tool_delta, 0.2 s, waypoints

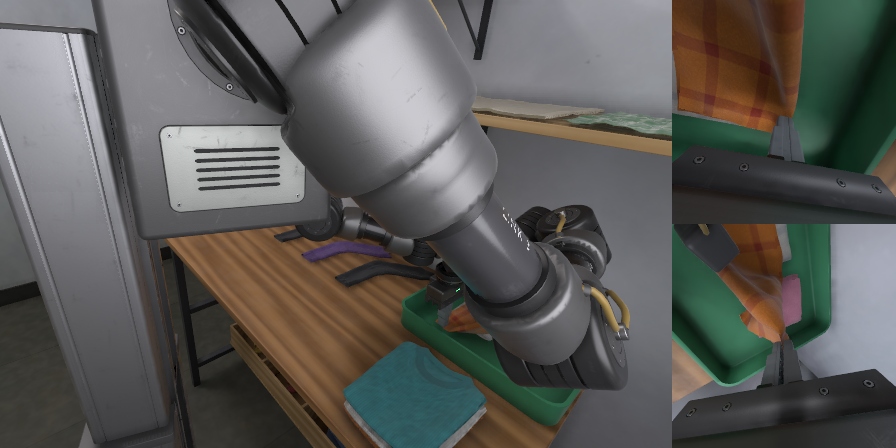R 442 430 573, 46 88 14, 70 -45 55, 2. L 295 567 701, 5 100 2, -79 6 -61, 0. Base. Camera 585, 2 41 91, 100 -5 0

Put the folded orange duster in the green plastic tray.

R500500501500500500498 L500507501499500500500 B500500501
